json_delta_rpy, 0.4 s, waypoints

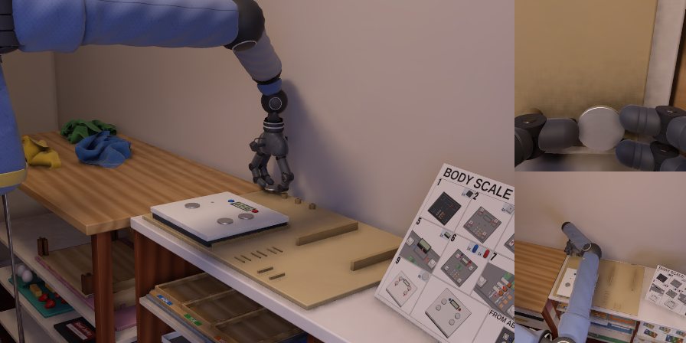R 963 88 27, 2 4 -100, -1 100 4, 29, tips 0 -28 158, 15 24 159, -15 24 159. Base. Camera -240 -1405 588, 59 77 -26, 80 -61 2

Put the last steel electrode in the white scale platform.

{"arm": {"position": {"x": -0.3, "y": 0.5, "z": 9.8}, "rotation": {"roll": 0.0, "pitch": -0.1, "yaw": 0.0}, "grip": 0.09, "thumb": {"thumb_x": 0.0, "thumb_y": 4.2, "thumb_z": -1.0}, "index": {"index_x": 0.0, "index_y": -2.8, "index_z": 0.0}, "middle": {"middle_x": 0.0, "middle_y": -2.0, "middle_z": 0.0}}}
